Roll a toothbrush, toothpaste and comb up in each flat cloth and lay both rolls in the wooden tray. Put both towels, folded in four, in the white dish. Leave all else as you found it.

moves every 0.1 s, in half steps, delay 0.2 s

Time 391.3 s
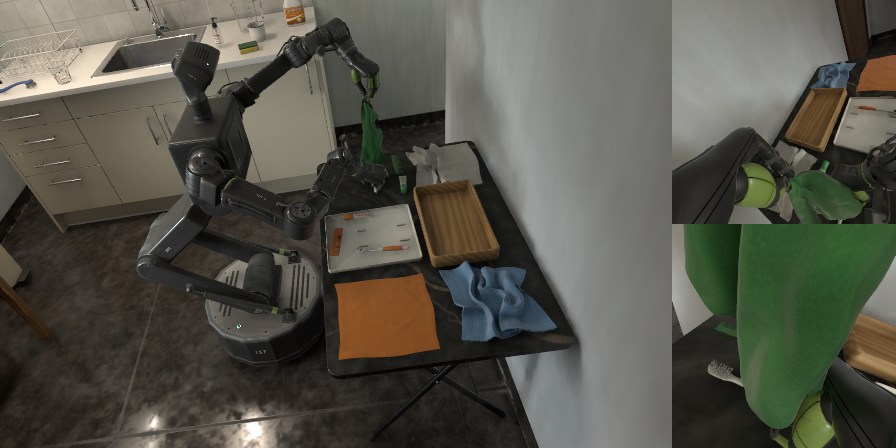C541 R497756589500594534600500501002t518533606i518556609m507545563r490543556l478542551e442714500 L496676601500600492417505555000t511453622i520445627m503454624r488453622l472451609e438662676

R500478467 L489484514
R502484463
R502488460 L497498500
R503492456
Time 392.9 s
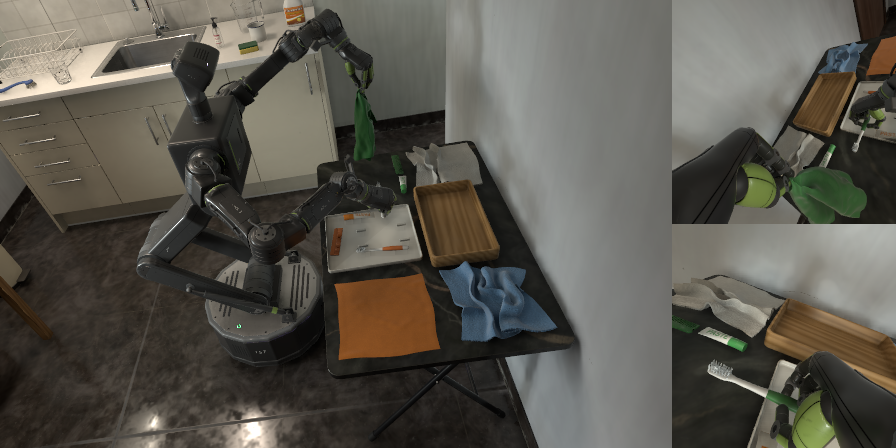C541 R502750544500594534600500501002t518533606i518556609m507545563r490543556l478542551e422706470 L494673606500600500413500550000t511453622i520445627m503454624r488453622l472451609e437659676

R500504456e478494482
R499508458e483494486
R499510458e480498486
R499510463e483502489
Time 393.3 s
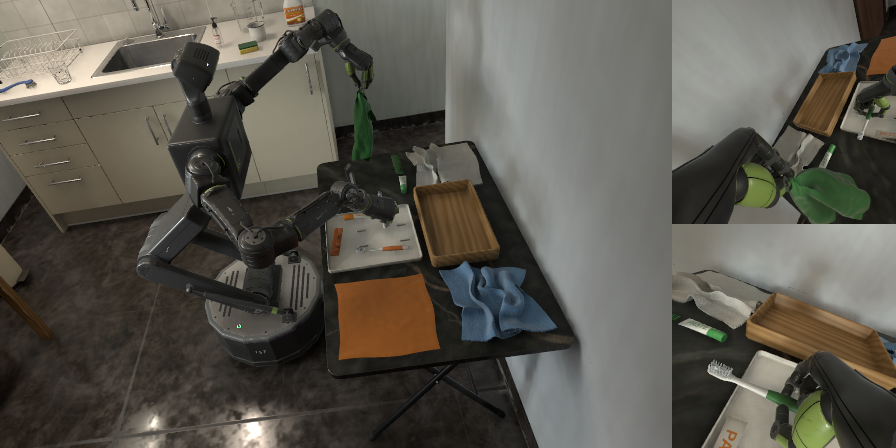C541 R502751533500594534600500501002t518533606i518556609m507545563r490543556l478542551e417704466 L494673605500600500413500550000t511453622i520445627m503454624r488453622l472451609e437659676

R498506479e491500495
hold
R499498501
hold
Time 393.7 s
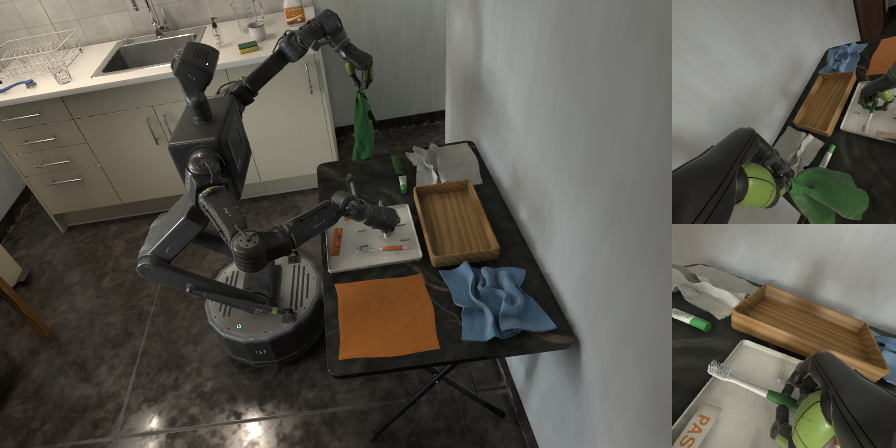C541 R502753526500594534600500501002t518533606i518556609m507545563r490543556l478542551e415704464 L494673605500600500413500550000t511453622i520445627m503454624r488453622l472451609e437659676

hold
hold
L497498503
R499496504 L497498506
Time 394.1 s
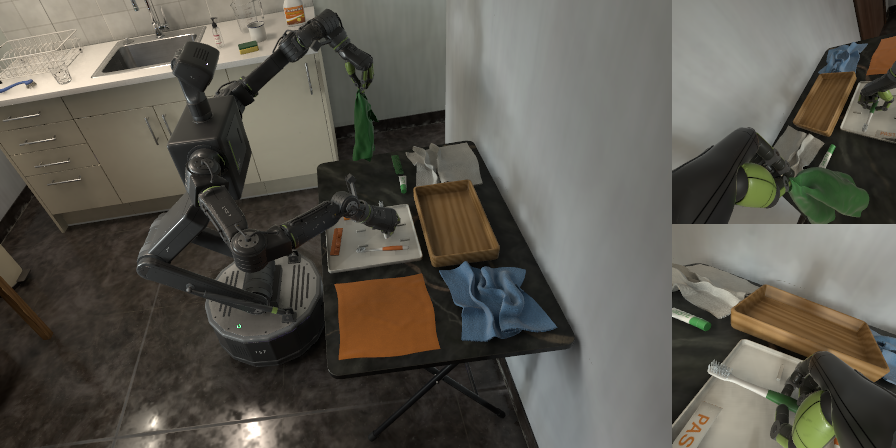C541 R502754527500594534600500501002t518533606i518556609m507545563r490543556l478542551e415704464 L494673605500600500413500550000t511453622i520445627m503454624r488453622l472451609e437659676

hold
hold
hold
hold
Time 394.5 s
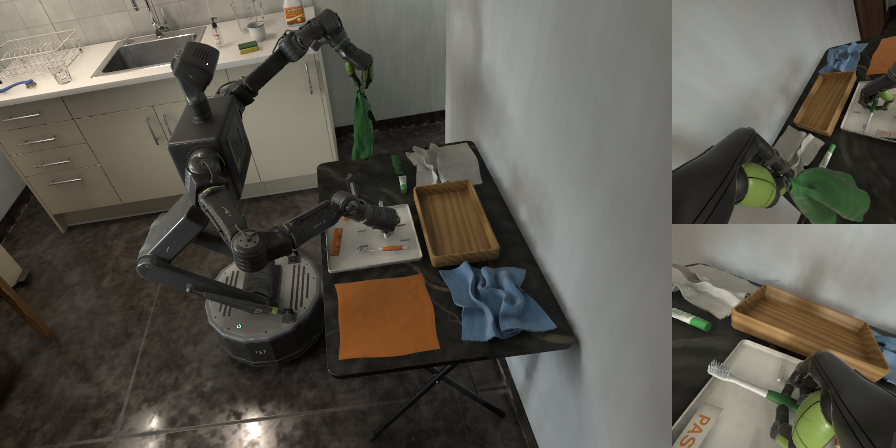C541 R502753527500594534600500501002t518533606i518556609m507545563r490543556l478542551e415704464 L494673606500600500413500550000t511453622i520445627m503454624r488453622l472451609e437659676

hold
hold
hold
hold
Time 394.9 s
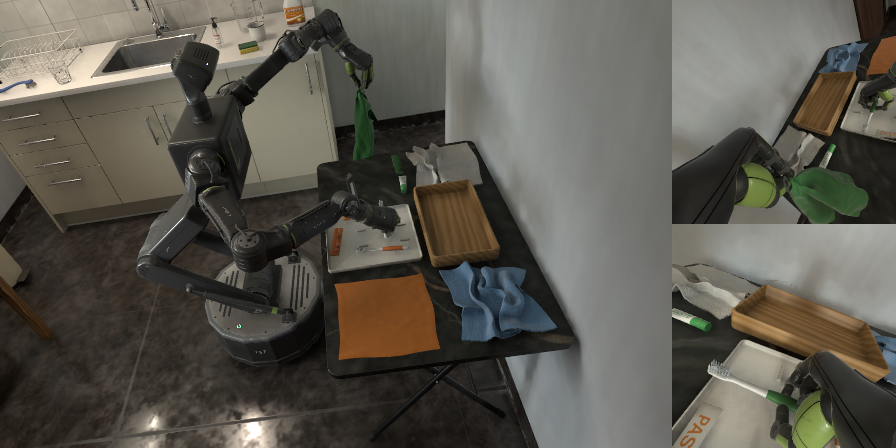C541 R502753527500594534600500501002t518533606i518556609m507545563r490543556l478542551e415704465 L494673606500600500413500550000t511453622i520445627m503454624r488453622l472451609e437659676

hold
hold
hold
hold
